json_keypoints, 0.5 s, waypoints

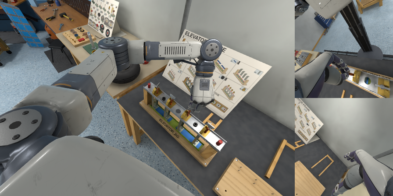R 392 -470 557, 0 0 -100, 100 0 0, 96, tips 15 -12 123, 21 106 124, 4 106 125, -13 107 122, -28 104 102. L 469 58 251, 2 2 -100, 87 50 2, 0, tips 15 -39 124, 24 -54 126, 6 -53 125, -10 -43 56, -22 -42 51. Base. Camera 112 42 699, 51 34 -79, 56 -83 0
{"right": {"points": [391.7, -470.0, 676.5, 333.6, -469.9, 556.6, 449.6, -470.0, 556.5], "thumb": [15.0, -12.0, 123.1], "index": [21.1, 105.7, 124.2], "middle": [4.0, 106.3, 125.3], "ring": [-12.5, 106.7, 121.6], "little": [-28.1, 104.4, 102.2]}, "left": {"points": [467.3, 56.0, 371.4, 478.1, 63.0, 251.7, 460.8, 53.0, 251.2], "thumb": [15.1, -38.7, 123.9], "index": [24.0, -53.5, 125.6], "middle": [6.5, -53.4, 124.5], "ring": [-10.1, -43.3, 55.6], "little": [-22.0, -42.2, 50.7]}, "base": [0.0, 0.0, 0.000]}

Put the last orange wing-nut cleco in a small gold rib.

{"right": {"points": [391.7, -469.6, 676.4, 333.6, -469.6, 556.4, 449.6, -469.7, 556.4]}, "left": {"points": [463.6, 51.6, 367.5, 478.6, 63.7, 248.6, 460.5, 53.4, 247.1], "thumb": [16.8, -51.0, 119.7], "index": [22.4, -47.3, 123.4], "middle": [6.0, -47.5, 122.1], "ring": [-10.2, -43.6, 55.4], "little": [-21.6, -42.2, 50.6]}, "base": [0.1, 0.2, 0.000]}
